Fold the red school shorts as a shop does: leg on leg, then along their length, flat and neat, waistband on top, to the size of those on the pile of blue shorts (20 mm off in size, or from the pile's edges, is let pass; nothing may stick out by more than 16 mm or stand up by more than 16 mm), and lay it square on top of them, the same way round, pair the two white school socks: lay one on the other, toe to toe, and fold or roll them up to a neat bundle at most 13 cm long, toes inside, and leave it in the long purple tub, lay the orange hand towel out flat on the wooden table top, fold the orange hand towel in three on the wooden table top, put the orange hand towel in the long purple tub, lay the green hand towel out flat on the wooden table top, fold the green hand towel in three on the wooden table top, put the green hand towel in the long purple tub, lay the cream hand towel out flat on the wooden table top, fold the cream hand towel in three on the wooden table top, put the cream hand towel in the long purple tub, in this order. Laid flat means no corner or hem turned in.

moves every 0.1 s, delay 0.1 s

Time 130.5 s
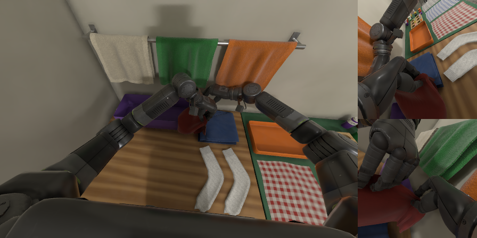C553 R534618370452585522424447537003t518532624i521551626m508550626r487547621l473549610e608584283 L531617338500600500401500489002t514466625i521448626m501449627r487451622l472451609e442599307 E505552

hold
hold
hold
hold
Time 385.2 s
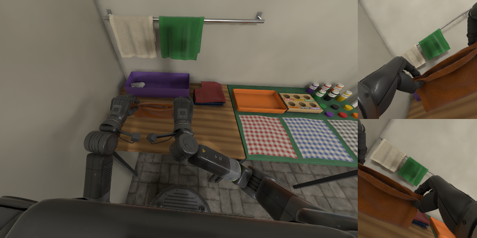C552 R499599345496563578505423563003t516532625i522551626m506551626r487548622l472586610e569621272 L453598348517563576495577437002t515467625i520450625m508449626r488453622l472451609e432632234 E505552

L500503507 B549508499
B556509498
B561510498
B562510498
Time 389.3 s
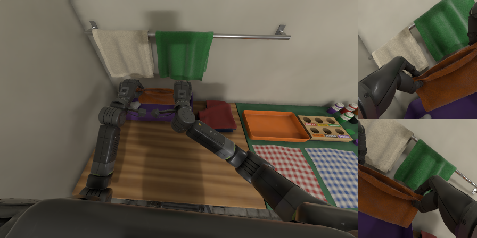C553 R499600371496564577505424564003t516532625i522551626m506551626r487548622l472586610e567614282 L453600374516564575495577436002t515467625i520450625m508449626r488453622l472451609e427629257 E505552

R503504521 L503505522
R503507519501500500500 L503506520
R503511517502499500500e500496504 L503510517501500500500
R502516514503499500500e501498502 L502516515503500500500
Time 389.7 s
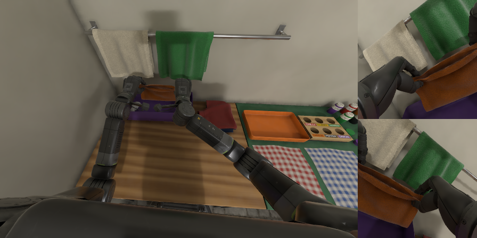C553 R500604381495563577505423563003t516532625i522551626m506551626r487548622l472586610e565612284 L454603385516564575495577436002t515467625i520450625m508449626r488453622l472451609e429627265 E505552

R502520512504500499500 L502521513504500500500
R502523511504500500500 L502522512504499500500
R502522511504500500500 L502522511504499500500
R502520512503500500500 L502521512504500500500
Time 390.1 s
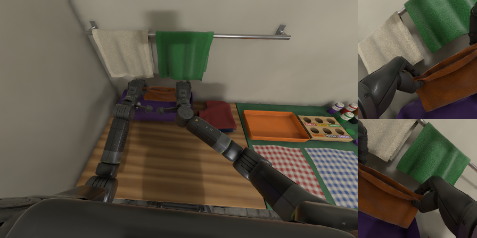C553 R501613386495559581504419559003t516533625i522551626m506551626r487548622l472586610e564612284 L455613390516559579496580441002t515467625i520449625m508449626r488453622l472451609e431627265 E505552

R502517513502500500500 L502517513
R502513513501500500500 L502513514
R502510514 L502509514
R502507514 L502507514
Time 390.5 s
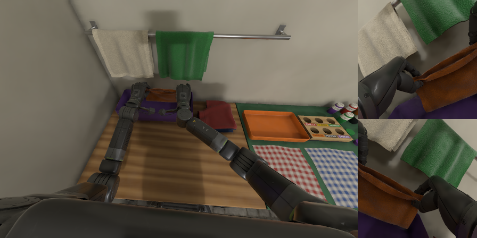C553 R501619391496557582504418558003t516533625i522551626m506551626r487548622l472586610e562612284 L456619396516558580496582442002t515467625i520449626m508449626r488453622l472451609e431627268 E505552

R503506514 L502506514501500500500
R502505514 L502505514
R502503513 L502504513
R502502512 L502502512
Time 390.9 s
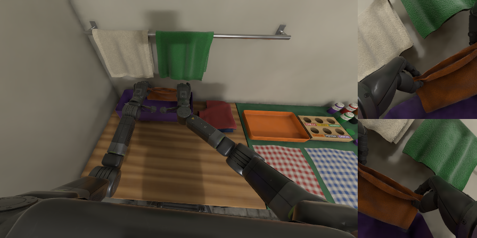C553 R502622399495557582504418557003t516533625i522551626m506551626r487548622l472586610e558609288 L456622403517557581496582443002t515467625i520449626m508449626r488453622l472451609e432624274 E505552

R503502511 L502502511
R502501509 L502501509
R502500505 L501500505
L501499501
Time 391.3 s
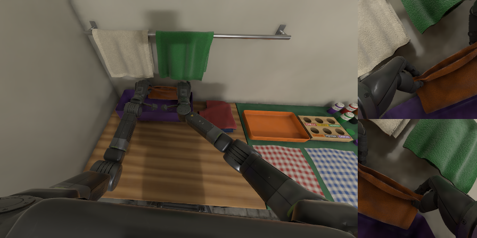C553 R502623402496557582504418558003t516533625i522551626m506551626r487548622l472586610e555607290 L456623407517557581496582443002t515467625i520449626m508449626r488453622l472451609e433622278 E505552

hold
hold
hold
L501498499
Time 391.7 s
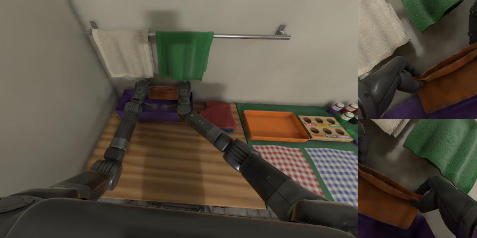C553 R502623403496557582504418557003t516533625i522551626m506551626r487548622l472586610e555607290 L456623407516557581496582443002t515467625i520449626m508449626r488453622l472451609e433622278 E505552

R501498498 L501497498
hold
L501498498
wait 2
R501500498498500500500 L501500498498500500500
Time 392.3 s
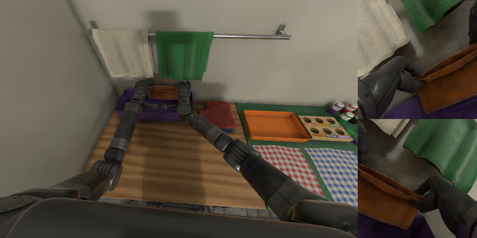C553 R502623402496557582504418558003t516533625i522551626m506551626r487548622l472586610e556607290 L457623407516557581496582443002t515467625i520449626m508449626r488453622l472451609e433622278 E505552

R501502497496500500500 L501502497496500500500
R501503496495500501500 L501503496494500501500
R501504496494500501500e503499501 L500504496494500501500
R500505496493500501500 L500504496493500501500
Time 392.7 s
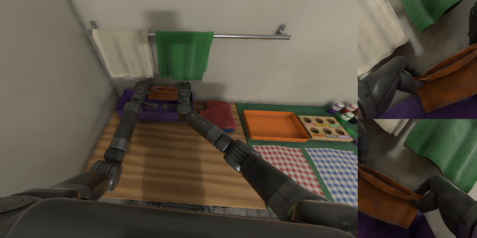C553 R502624402495561579505421561003t516532625i522551626m506551626r487548622l472586610e556608289 L457624406516561578496579439003t515467625i520449626m508449626r488453622l472451609e433622278 E505552

R500505496492500500500 L500505496492500500500
R500505495492500500500 L501505495491500500500
R501506494491500501500 L501506494491500501500
R500507493490500501500 L500506493490500501500
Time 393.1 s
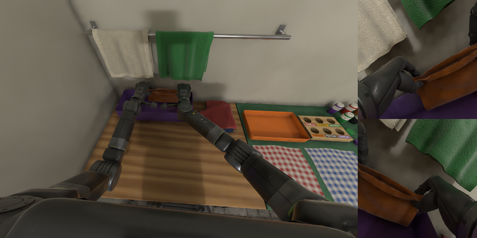C553 R502628400495570571505429570003t516532625i522551626m506551626r487548622l472586610e557607289 L456628404516570569495571429002t515467625i520450625m508449626r488453622l472451609e432622278 E505552

R500508492489500501500 L500507493490500501500
R500508492489500501500 L500508492489500501500
R500508491489500501500 L500509491489500501500
R500508490489500501500 L500508490489500501500
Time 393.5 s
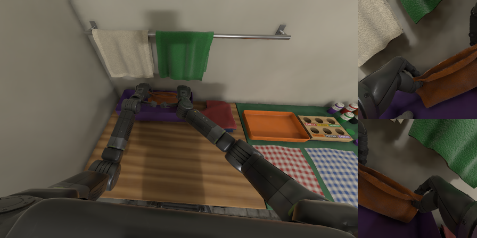C553 R502632396494580560506441580003t516532625i522551626m506551626r487548622l472586610e558607289 L456632401515580558494559420002t515467625i520450625m508449626r488453622l472451609e431622278 E505552

R500509490489500501500 L500509490488500501500
R500509490488500501500 L500509490488500501500
R500509490488500501500 L500509490488500501500
R499509490488500501500 L500509490488500501500
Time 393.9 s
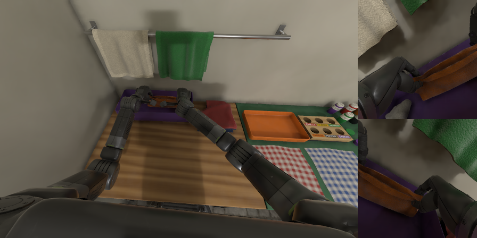C553 R501636393493588548507453588003t516532625i522551626m506551626r487548622l472586610e558607290 L456636397514588546494547412002t515467625i520450625m508449626r488453622l472451609e430621279 E505552

R500509490488500501500 L500509490488500501500
R500509490488500501500 L500509490489500501500
R500509490489500501500 L500509490490500501500
R500508491491500500500e500496504 L500508491491501501500
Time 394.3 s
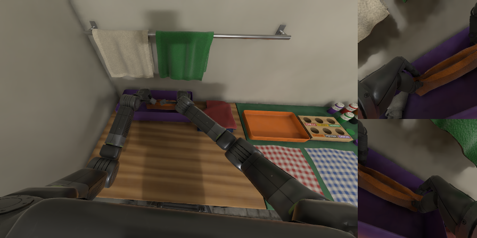C553 R501641388492595530507470595003t515532625i522550626m506551626r487548622l472586610e557606291 L455641392513595529493530405002t515467625i520450625m508449626r488453622l472451609e430620281 E505552

R500508491492499500500 L500508491492501501500
R501508492493500500500 L500508492493500501500
R501508492494500501500 L501507492493500500500
R500507492495500501500 L501506493494500500500
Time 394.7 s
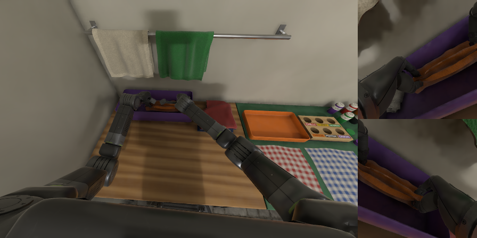C553 R501645384491597521507480598003t515532625i522550626m506550625r487548622l472586610e557605291 L455645389512597520493521402002t515467625i520450625m508449626r488453622l472451609e429620281 E505552

R500507493495500501500 L500506493495500501500
R500505494496500500500 L500506494497500501500
R501504495497500500500 L500505494497500500500
R501502496t504537482
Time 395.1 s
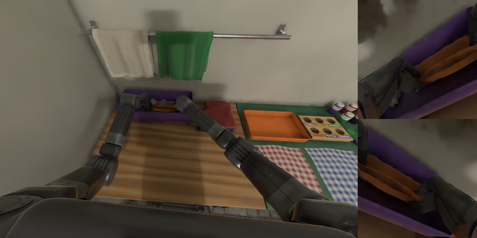C553 R500648381491599514507487599003t515532625i522550626m506550625r487548622l472586610e556606291 L455648386511599513493514401002t515467625i520450625m508449626r488453622l472451609e429620281 E505552

hold
hold
hold
R501499498497500500500 L501499498498500501500
R500499496495500500500 L500499496495500501500
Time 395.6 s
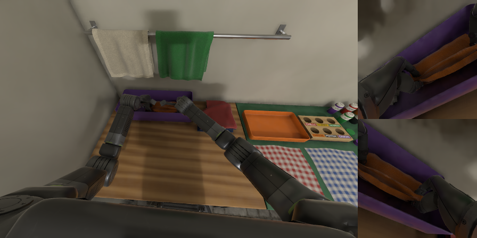C553 R500649381491599513507488599003t515532625i522550626m506550625r487548622l472586610e556606291 L455649385512599511493512401002t515467625i520450625m508449626r488453622l472451609e429620281 E505552

R500498496494500501500 L500499496494500500500
R500499495494500501500 L500498496494500500500
R500499496494500501500e500494505 L501498496494500501500
R500499496495500500500e501492506 L501498495495500501500
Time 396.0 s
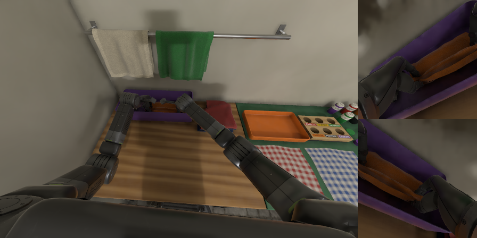C553 R500649379490599506508495600003t515532625i522550626m506550625r487548622l472586610e556605292 L454649384511599504493505400002t515467625i520450625m508449626r488453622l472451609e429619283 E505552

R501498497497500500500 L501499496497500500500
hold
L500499499
hold
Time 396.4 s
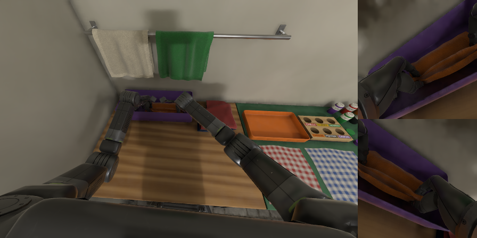C553 R500649378490599501508500600003t515532625i522550625m506550625r487548622l472586610e556603293 L454649382511599500493500400002t515467625i520450625m508449626r488453622l472451609e429618284 E505552

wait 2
R501499499499500500500t504534485i497483492m499492495r500501500l500498500 L501499499499500501500t504465484i499516492m497511494r499498500l500499501
Rt502520493i498496497m499501498r500508500l500494501 Lt502481493i500504497m497501497r499493500l499493501
Rt500502499i499509500m499511500r500515500l500486500 L501498499499500500500t500499498i501488501m497489499r499480502l499483501
R501498499499500500500t500495500i500515501m500514500r500516500 Lt500506499i500485500m498487499r500486500l501486500
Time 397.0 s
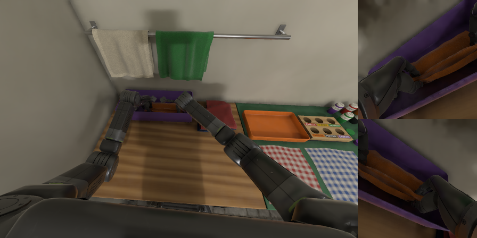C553 R500649378490599500508500600004t515532625i521551626m504552625r487550622l472583610e556603293 L454649382510599499493500400003t515467625i521449625m506448626r487451622l472449610e429618285 E505552

Rt500493500i500515500m500513500 L501497499499500500500t500508500i500486499m498487499r501492499l501489499
Rt500492500i500511499r500506500l500496499 Lt500508501m499492500r501496499l501494499
R500498498t500497500i500503499m500503500 L501497498t500503501i500497500m500497500
R500497498i500499500m500499500 Li500501500m500501500r500497500
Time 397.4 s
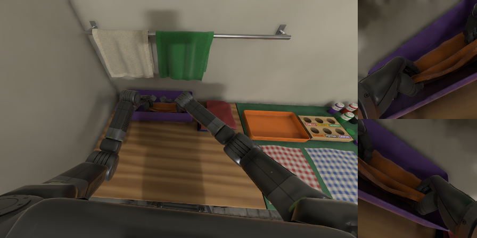C553 R500649378490599499508502600025t515527624i521568626m504567625r487566622l472571610e556602294 L454649382510599498493498400025t515473624i521433625m504433625r488436622l472433609e429617285 E505552

R501496498t500501500i500497500m500499500 L500497498t500499500
R501496498i500498500 L500496498i500501500
R501495498 L501495497t500499500
R501494497 L501494497
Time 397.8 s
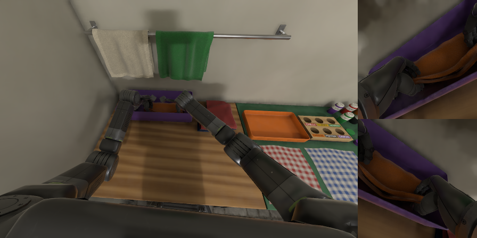C553 R500648378490599499508501600025t515527624i521566625m504567625r487567622l472569609e556603293 L454648382510599498493498400025t515473624i521433625m504434625r488433622l472431609e429618285 E505552

R501492497 L500492497
R500492497 L500491498
R500491498 L501490498
R501490498 L501490498
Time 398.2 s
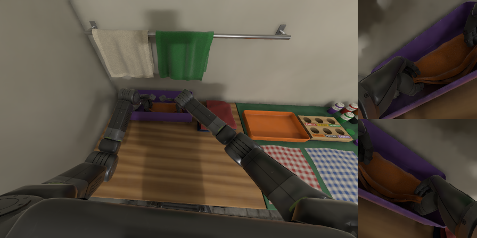C553 R500645377490599499508501600025t515527624i521566625m504567625r487567622l472569609e557602294 L454645381510599498493498400024t515473625i521433625m504434625r488433622l472431609e429617285 E505552

R501488497501500500500 L500488497502500500500
R501487497502500500500 L500487497503500500500
R501486497503500500500 L501486496503500500500
R501485497504500500500 L501485497503500500500
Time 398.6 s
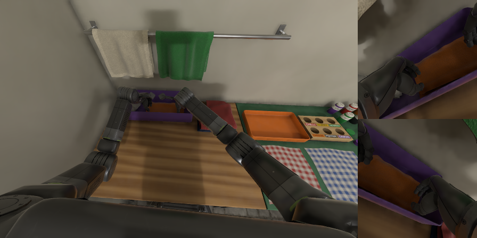C553 R500641376490599501508500600025t515527624i521566625m504567625r487567622l472569609e558602294 L454641380510599500493500400024t515473625i521433625m504434625r488433622l472431609e428618284 E505552

R500485496504500500500 L501484496504500500500
R500485495505500500500 L500484496505500500500
R501484495507500500500 L500484495506500499500
R501483495508500500500 L501483495508500499500
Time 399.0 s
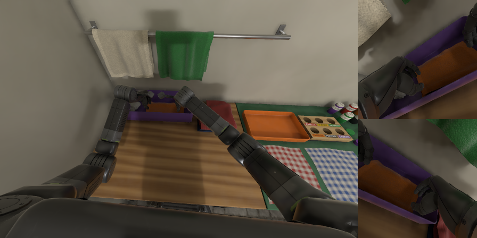C553 R500635375490599508508493599025t515527624i521566625m504567625r487567622l472569609e561603293 L454634379511599506493507401024t515473625i521433625m504434625r488433622l472431609e427618282 E505552

R500482495509500499500 L501482495510500499500
R500482494509500499500 L500482494510500500500
R500488496506500499500 L500488496506500500500
R501495498503500500500 L501495498
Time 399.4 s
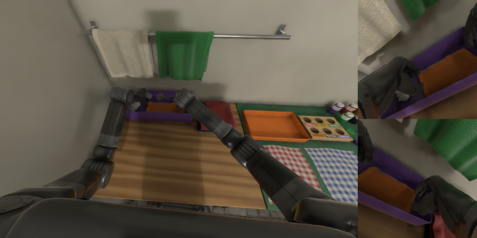C553 R500629374491598519508482598025t515527624i521566625m504567625r487567622l472569609e562605292 L454628378512598518493519402024t515473625i521433625m504434625r488433622l472431609e425620279 E505552

hold
hold
hold
R503496499501498498500t500494500i500506500m500506500r500506500l500506500e506496503 L504496498502502502500t500506500i500494500m500494500r500494500l500494500
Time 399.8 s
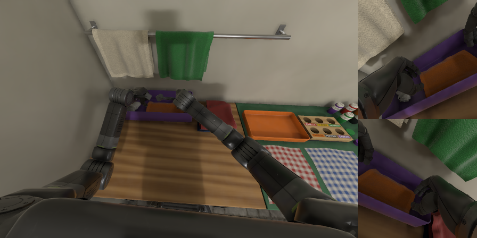C553 R500628374491597522508479598025t515527624i521566625m504567625r487567622l472569609e563605291 L454628378512597519493520402024t515473625i521433625m504434625r488433622l472431609e425620278 E505552

R506494499502496496500t500490500i500511500m500510500r500510500l500510500 L507494498503505504500t500510500i500490500m500489500r500489500l500490500
R509492499503495494500 L510492499504506505500l500491500
R510492498503495493500 L511491499505506506500
R510492499504495493500 L511492499505506506500l500498500
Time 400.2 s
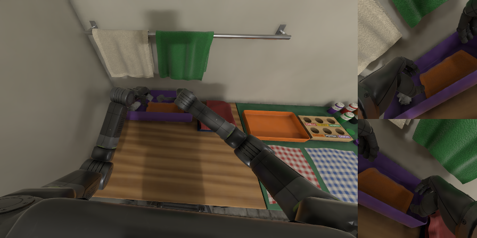C553 R502626374495597524502477597042t515519624i521575625m504575625r487575622l472578609e566603292 L456626378509597522487523404041t515481625i521425625m504424625r488424622l472423609e425620279 E505552

R510492499504494493500 L511492499505507507500t500501500
R509492499504494492500 L512492499505507507500
R509492499504494492500 L512492498505507508500
R510492498504494491500 L511492498505507508500
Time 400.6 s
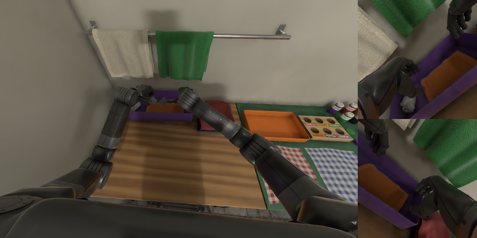C553 R506623374503596529491472596045t515517624i521577625m504577625r487577622l472579609e570602293 L460623378502596529475528407045t515483625i521423625m504423625r488422622l472421609e424620279 E505552

R510493498504493491500 L511492498506507509500
R509493498504493490500 L511493498506508509500
R507494499504493489500 L510494498506508510500
R507495499504493488500 L509495498506508510500
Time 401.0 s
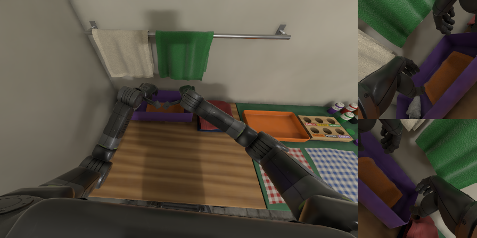C553 R510620374513593535478468592045t515517624i521577625m504577625r487577622l472579609e575600293 L464620378493593537462532413045t515483625i521423625m504423625r488422622l472421609e423619280 E505552

R507496498504492488500 L509496498506508511500
R507496498504492488500 L509496498506508512500
R507496498504492487500 L510496498506508512500
R507496498504492486500 L510496498507508513500
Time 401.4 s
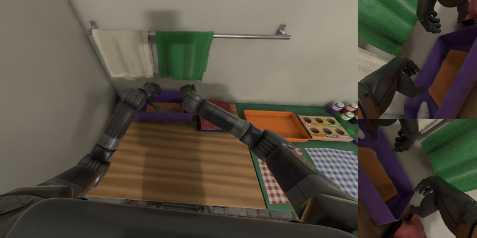C553 R513618374526586543461468587045t515517624i521577625m504577625r487577622l472579609e579596294 L468618378482587547446531422045t515483625i521423625m504423625r488422622l472421609e421617281 E505552

R507496498504492486500e510489504 L510496498507508513500
R507496498504492486500 L509497498507509514500
R507497498503491485500 L509497498506509514500
R507498498503491484500 L508497498507508515500
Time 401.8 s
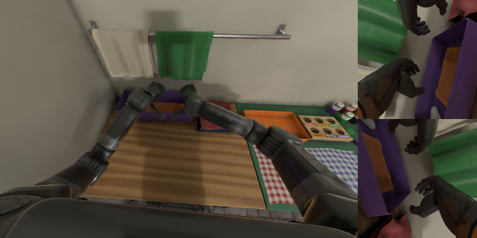C553 R516617374537577552445474579045t515517624i521577625m504577625r487577622l472579609e583592295 L471617378473577558431526432045t515483625i521423625m504423625r488422622l472421609e419616283 E505552

R506498498504492484500 L508497498507508515500
R506498498504492484500 L508498497507508515500
R506497498504492484500 L508498498507508515500
R505498498504492483500 L507498498507508515500
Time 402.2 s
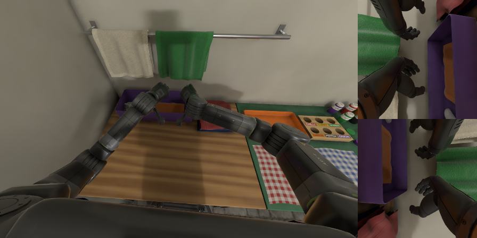C553 R519616374546566559433483572045t515517624i521577625m504577625r487577622l472579609e585590296 L474616378465566567421517442045t515483625i521423625m504423625r488422622l472421609e417615284 E505552

R504498498504492483500 L506498498507508516500
R504499498504493484500 L505499497507507516500
R504498498505493484500e504490503 L505498498507507515500
R504498498505493483500 L504498499507507515500
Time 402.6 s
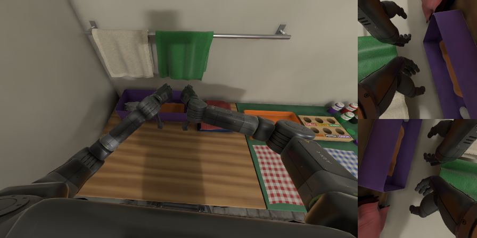C553 R521615374553550568423497563045t515517624i521577625m504577625r487577622l472579609e587587297 L476615378460550577412503452045t515483625i521423625m504423625r488422622l472421609e416613285 E505552

R503498499505493483500 L503498499507507516500
R502499499504494483500 L502499498508506516500
R502498499504494483500 L502498498508506516500
R502498499505494483500 L502498499508506516500
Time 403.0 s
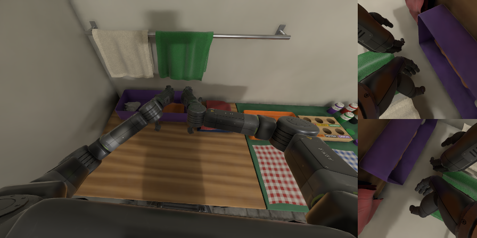C553 R522614374557530577418515555045t515517624i521577625m504577625r487577622l472579609e588583298 L477614378459530586409486461045t515483625i521423625m504423625r488422622l472421609e413611286 E505552

R502498499505495483500 L502497499508505516500
R502499499505495483500 L501498499507505516500
R502499499504495484500 L501499499507505515500
R502499499503497490500 L500499499505503510500
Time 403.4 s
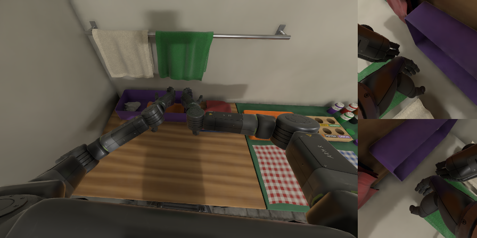C553 R523613374555510583419531550045t515517624i521577625m504577625r487577622l472579609e587581300 L478613378461511591411469466045t515483625i521423625m504423625r488422622l472421609e411609287 E505552

R501499499501499496500
hold
hold
hold
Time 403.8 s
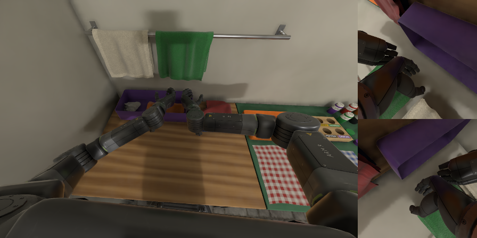C553 R523613374554506584420535549045t515517624i521577625m504577625r487577622l472579609e587581300 L478613378462505592413465466045t515483625i521423625m504423625r488422622l472421609e411609287 E505552

hold
R500499499
R499499499
Re499497502
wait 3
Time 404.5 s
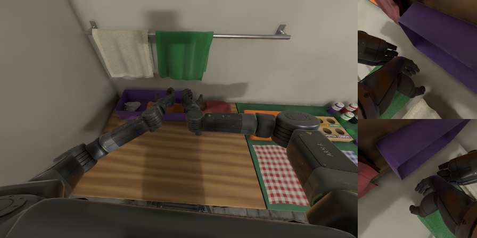C553 R523613374554506584420535549045t515517624i521577625m504577625r487577622l472579609e587580300 L478613378462506592413465466045t515483625i521423625m504423625r488422622l472421609e411609287 E505552

R501499499502499493500 L501498499503502506500
R502499499504497486500 L501498499506504513500
R502499500505496483500 L500499500507504516500
R503499500505496483500 L500499500508504516500
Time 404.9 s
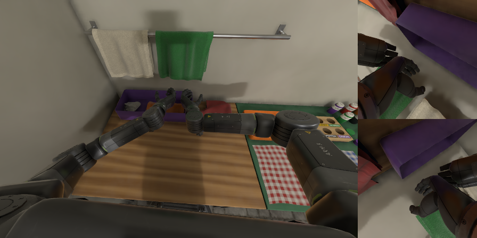C553 R523613374552496585424543548045t515517624i521577625m504577625r487577622l472579609e586579301 L478612378465496594416457467045t515483625i521423625m504423625r488422622l472421609e410608287 E505552

R503499500504496483500 L500498499508504516500
R502498500504496483500 L500498499508503516500
R502498500505497483500e496492504 L500498499508503516500
R502499500505497484500 L500498500508503516500
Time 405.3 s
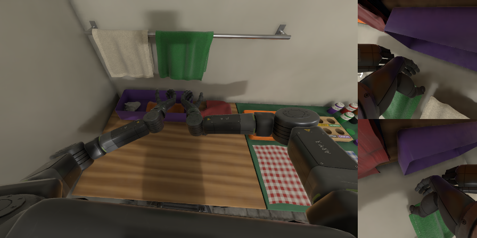C553 R524612375544479587434558547045t515517624i521577625m504577625r487577622l472579609e586577302 L478611379472479594426443465045t515483625i521423625m504423625r488422622l472421609e408606288 E505552

R502499500505498484500 L500498500508503516500
R502498501505498484500 L500497500508502515500
R502498501506498484500 L500497500508502514500
R502497501506498485500 L500497500508501514500
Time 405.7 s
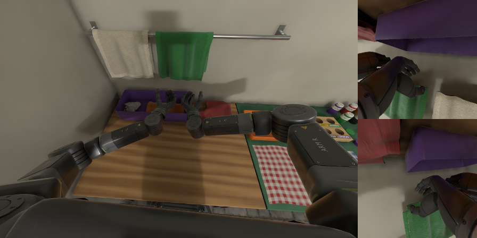C553 R524612375536465587445567550045t515517624i521577625m504577625r487577622l472579609e584576303 L479610379481465592437433461045t515483625i521423625m504423625r488422622l472421609e408606288 E505552

R502498500505499486500 L499497500508501513500
R502497501505499486500 L500496500508501512500
R502497501506499487500 L499497501507501512500
R502496501506500487500e494495504 L500496501508501512500e498496504
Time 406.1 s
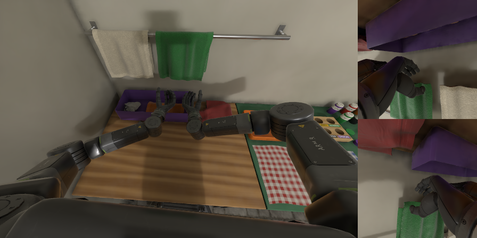C553 R524610376523451584461574555045t515517624i521577625m504577625r487577622l472579609e583575304 L479609379492450586451426453045t515483625i521423625m504423625r488422622l472421609e407605289 E505552

R502496502506500488500 L500495501508500511500
R501496502506500489500 L499495502508500510500
R502496502507500489500 L499495502508500510500
R502495502507501489500 L500495502509499509500
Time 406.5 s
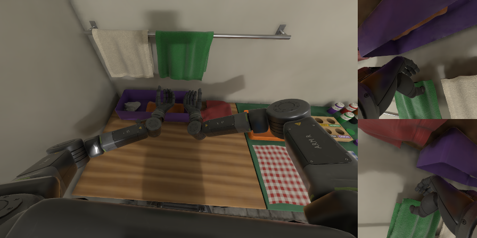C553 R524609377515441580472575560045t515517624i521577625m504577625r487577622l472579609e581573305 L479607380500441581461425446045t515483625i521423625m504423625r488422622l472421609e407603290 E505552

R502495503506501490500 L500494502509499508500
R501495503506501491500 L500494502508499508500
R502495503506501492500 L500494502507499507500
R501495503506501492500 L501494502507499507500
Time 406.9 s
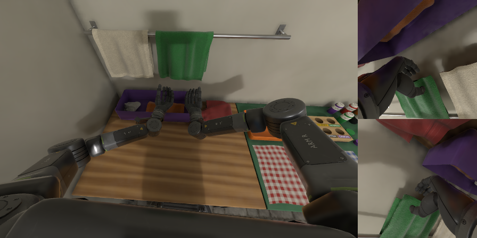C553 R524607378507433574483572567045t515517624i521577625m504577625r487577622l472579609e579573306 L479605381507432573471428437045t515483625i521423625m504423625r488422622l472421609e407603290 E505552

R502495502506501493500 L500495502507499506500
R501495502506501493500 L500495502507499506500
R501495502505501494500e500506498 L500495502506499506500
R501496502505501495500e501508497 L500495501506499505500
